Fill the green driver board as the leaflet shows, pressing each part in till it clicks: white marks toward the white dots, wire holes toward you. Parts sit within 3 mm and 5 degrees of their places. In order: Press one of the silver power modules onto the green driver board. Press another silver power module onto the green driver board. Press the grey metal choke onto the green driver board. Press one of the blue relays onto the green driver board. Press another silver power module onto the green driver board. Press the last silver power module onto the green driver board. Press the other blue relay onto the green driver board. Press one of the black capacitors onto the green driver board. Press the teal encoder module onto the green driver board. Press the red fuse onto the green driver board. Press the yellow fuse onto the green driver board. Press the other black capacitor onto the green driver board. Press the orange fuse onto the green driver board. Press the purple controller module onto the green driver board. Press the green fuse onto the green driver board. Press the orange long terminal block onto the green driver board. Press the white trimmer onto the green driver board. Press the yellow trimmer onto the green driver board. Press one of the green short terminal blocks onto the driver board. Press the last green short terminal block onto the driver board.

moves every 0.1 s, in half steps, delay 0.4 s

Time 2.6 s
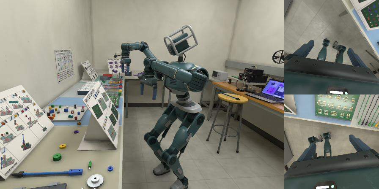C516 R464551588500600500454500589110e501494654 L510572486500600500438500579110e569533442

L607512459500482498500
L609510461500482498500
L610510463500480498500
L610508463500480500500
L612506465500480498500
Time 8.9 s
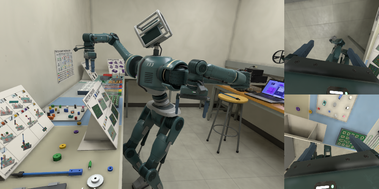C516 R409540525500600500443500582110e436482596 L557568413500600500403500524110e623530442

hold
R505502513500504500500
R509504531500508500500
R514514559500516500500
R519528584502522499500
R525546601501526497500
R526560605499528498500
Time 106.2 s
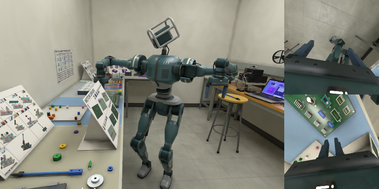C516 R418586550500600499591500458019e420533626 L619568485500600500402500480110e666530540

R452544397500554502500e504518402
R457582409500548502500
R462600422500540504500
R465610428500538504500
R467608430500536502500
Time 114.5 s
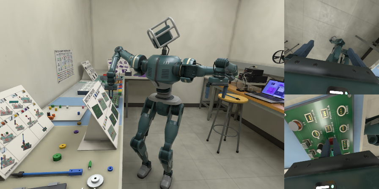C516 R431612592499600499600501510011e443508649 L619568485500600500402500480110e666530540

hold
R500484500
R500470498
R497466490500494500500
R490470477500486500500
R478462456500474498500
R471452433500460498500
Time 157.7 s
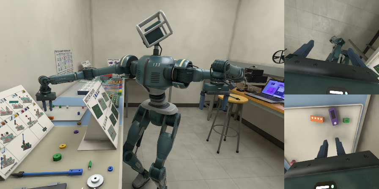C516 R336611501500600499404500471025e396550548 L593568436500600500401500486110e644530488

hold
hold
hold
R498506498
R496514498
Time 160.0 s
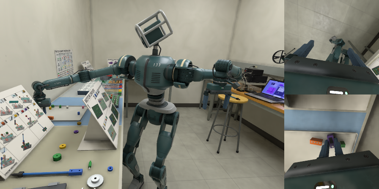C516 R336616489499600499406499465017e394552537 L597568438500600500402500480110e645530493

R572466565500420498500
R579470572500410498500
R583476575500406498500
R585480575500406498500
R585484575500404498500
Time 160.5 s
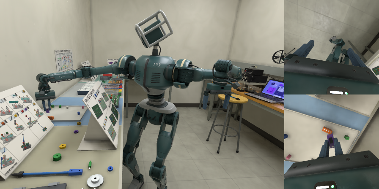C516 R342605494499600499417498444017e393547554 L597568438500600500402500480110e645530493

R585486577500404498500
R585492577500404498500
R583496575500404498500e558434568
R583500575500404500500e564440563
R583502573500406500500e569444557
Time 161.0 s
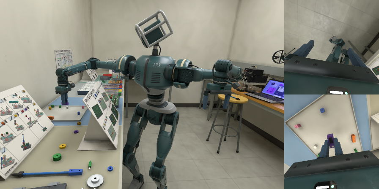C516 R364598513499600499485499401017e400531581 L597568438500600500402500480110e645530493

R585506575500406498500
R581510572500408498500
R572514565500416500500
R559516554500432500500
R541522536502454498500
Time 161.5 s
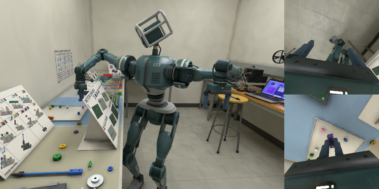C516 R389596534498600499574501433017e416513599 L597568438500600500402500480110e645530493

R522524520502472498500e508500505
R511520509500486500500
hold
R502502502500500500500
hold
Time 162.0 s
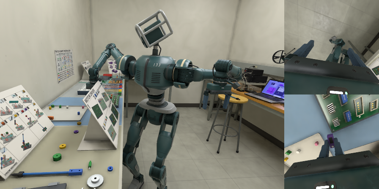C516 R406600549499600499600501494017e432502606 L597568438500600500402500480110e645530493

hold
hold
B496501501
B486505505
B471511511
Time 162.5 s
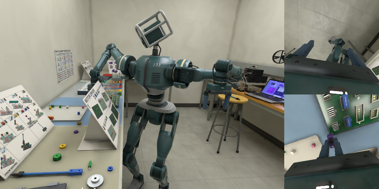C516 R408603551499600499600501500017e432503606 L597568438500600500402500480110e645530493

B458516516
B450518518
B447519519
B449518518
B459515515
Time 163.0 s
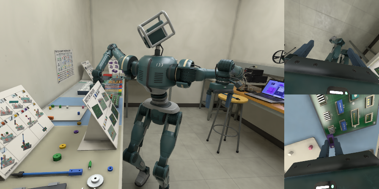C516 R414603554500600499600501502017e435503609 L605568445500600501402501478110e650530499

B472510511
B487505506
hold
hold
hold
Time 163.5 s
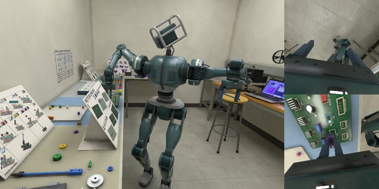C516 R433603565499600499600501508017e451503621 L631568469500600500404500472110e673530525

hold
hold
hold
R500510500
R500522498500498500500
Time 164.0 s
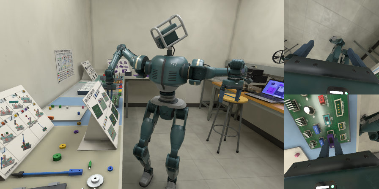C516 R434603565499600499600501509017e453503622 L632568470500600500404500472110e675530529

R500530498
R500534500
R500528500
R500518502
R500510500
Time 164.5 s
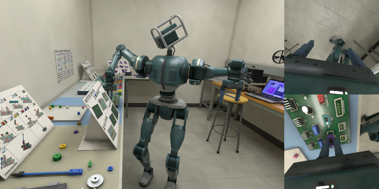C516 R434606565499600499600501510017e451504622 L633568470500600500404500472110e675530529

R500510500
R500510500
R502510502
hold
hold
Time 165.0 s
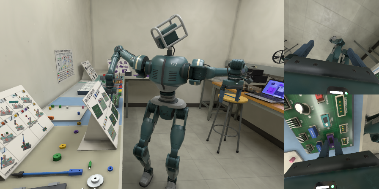C516 R434612565499600499600501510017e447506620 L633568470500600500404500472110e675530529

R502506500
R502502500
R502500500
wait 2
R502504500
R502508500
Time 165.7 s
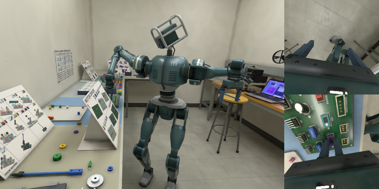C516 R434612564499600499600501510017e447507619 L633568470500600500404500472110e675530529

R502506500
R502504500500500500514
R502504500500500500508
hold
hold
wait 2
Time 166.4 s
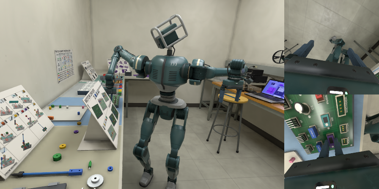C516 R434612565499600499600501510020e447507619 L633568470500600500404500472110e675530529

hold
hold
R498500500
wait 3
R500492500
R500484500
R500476500
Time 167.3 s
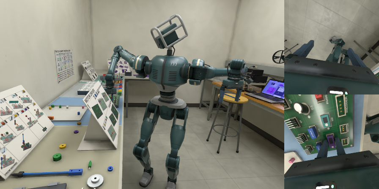C516 R434612564499600499600501510025e447507619 L633568470500600500404500472110e675530529

R498472498500498500494
R487476493500494498500
R472484486502486498500
R446492475504472501500e470524484
R421496464506460503500e454540473
R403498455507450503500
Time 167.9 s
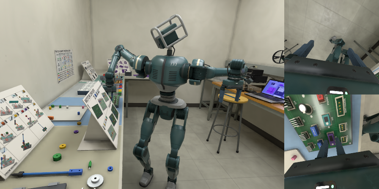C516 R434608564499600499599501510019e449504620 L633568470500600500404500472110e675530529

R392500449509444504500
R388502446509444506500
R386504445507442505500
R386506445507442507500
R384506445504442509500
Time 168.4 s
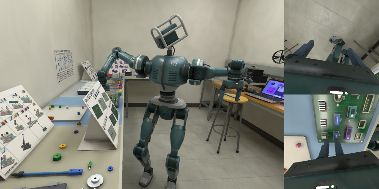C516 R417605557498600503592501538019e441511615 L633568470500600500404500472110e675530529

R384508445504442509500
R384510445504442509500
R385512443502440509500
R389512444500442508500
R398514448500448508500
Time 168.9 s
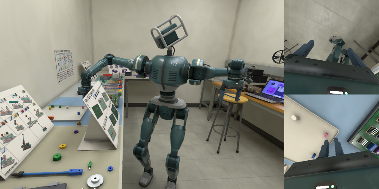C516 R387606543490599507560501580019e427526601 L633568470500600500404500472110e675530529

R417514457501458506500
R443512471499470504500
R467510483500482502500
R483506495
R492504498
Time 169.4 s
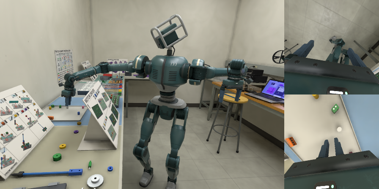C516 R358609529482598501513501599019e420543580 L633568470500600500404500472110e675530529

hold
hold
hold
B504498502
B514491506
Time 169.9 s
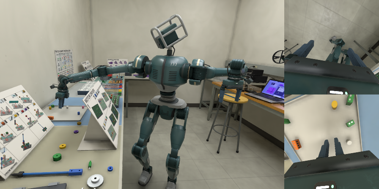C516 R349612525481598498498501600019e419547570 L633568470500600500404500471110e675530529

R498502498500498500500 B527483513
B538476518
B544473521
B544473520
B537477517
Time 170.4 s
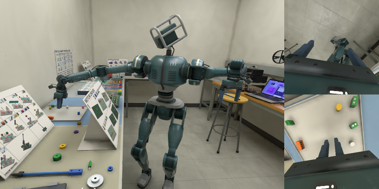C516 R346611520481598498496501600019e417547567 L630568469500600500404500470110e673530528

B524485512
B510494505
hold
hold
hold
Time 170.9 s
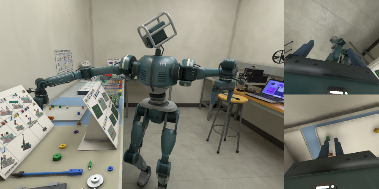C516 R327612491481598497489501599019e395547544 L614568460500600501407501464110e654530523

hold
hold
hold
R498506499
R498514499499500502500
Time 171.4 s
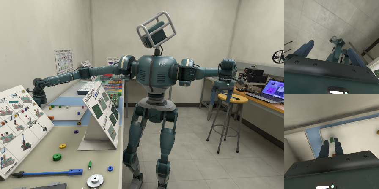C516 R327612490481598496488501599019e393547541 L614568460500600500407500463110e652530522

R500518500
R500518500
R500514500
R500508500
hold
hold
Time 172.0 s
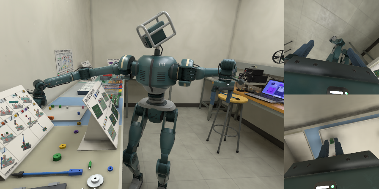C516 R327614490480598496488501599019e393548541 L614568459500600500407500463110e652530522

R498500499500500500481
hold
hold
hold
hold
hold
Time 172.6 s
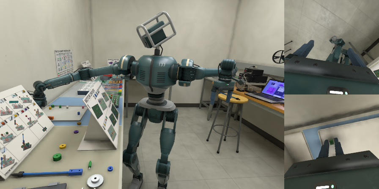C516 R326616490480598496488501599017e393549540 L614568459500600500407500463110e652530522

hold
R502500501
hold
R501500502
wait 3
R500488500
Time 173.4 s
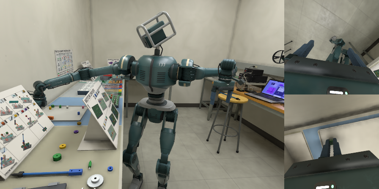C516 R327616490480598496488501599011e393549540 L614568459500600500407500463110e652530522

R502474501
R512462510500506500500
R526458520500514500500
R545458538500526500500
R568464554501536498500
R585472568501544498500
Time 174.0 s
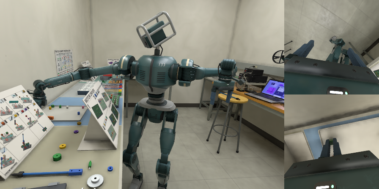C516 R327613490480598496488501599011e393548542 L614568459500600500407500463110e652530522

R595476577501548498500
R602480581499552498500
R600484578499552498500
R600488578501552498500
R601490578501552496500e541442559
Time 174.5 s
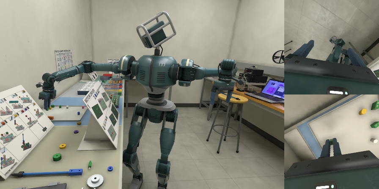C516 R341603501479598501514502599011e394536561 L614568460500600500407500463110e652530522

R600494578499554498500e546448557
R602496579499554498500e551448554
R602500579501552498500e553450548
R600502574501552498500
R589504567501546498500
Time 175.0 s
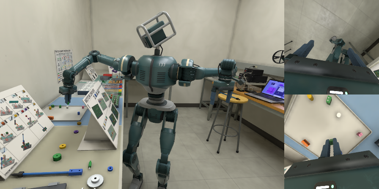C516 R368599521483598510557502582011e403517580 L614568459500600500407500463110e652530522

R574506556501538498500
R550508537501526498500
R529510521500514500500
R514508510500508500500
R505504504
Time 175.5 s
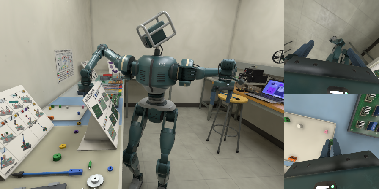C516 R395599541490598516588502547011e418504592 L614568460500600500407500463110e652530522

hold
hold
hold
B496501495
B484504482
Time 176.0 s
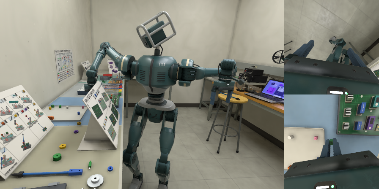C516 R403601546492598517594501534011e422501594 L614568460500600500407500463110e652530522

B469508464
B457511449
B450513441
R500500500 B449514440
B456512447
B468508461
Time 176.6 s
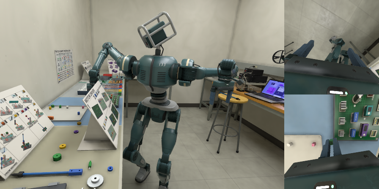C516 R407601558493598518596501530011e428501605 L613568460500600501405501468110e655530521

B482504478
hold
hold
hold
hold
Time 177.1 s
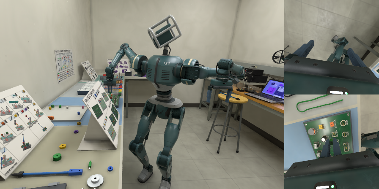C516 R429601601496598518599502510011e460501643 L613568465500600500401500488110e665530515

hold
hold
R500502500
R500512498
R498526496500498498500
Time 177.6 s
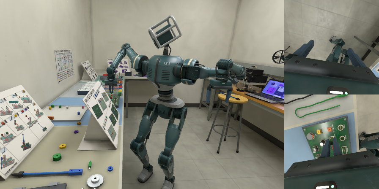C516 R430601603497598518600501509011e461501644 L613568464500600500401500489110e665530515

R498538496
R498542498
R500530500
R500518500
R500508500
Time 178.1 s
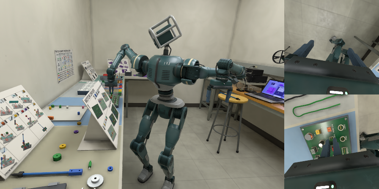C516 R430605603498598518599501510011e459502644 L613568465500600500401500489110e665530515

R500506500
hold
hold
hold
hold
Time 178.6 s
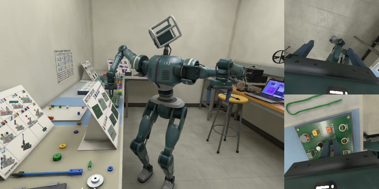C516 R430611603498598518599501510011e454505642 L613568465500600500401500489110e665530515

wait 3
R500502498
R500504498
R500508500
R500508498
R500508498
hold
hold
R500504498
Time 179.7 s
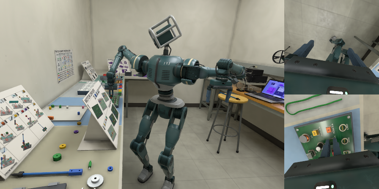C516 R430611603497598518600501510011e453506642 L613568465500600500401500489110e665530515

R500502498
R498500498
R498498498
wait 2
R500502498
R500506498
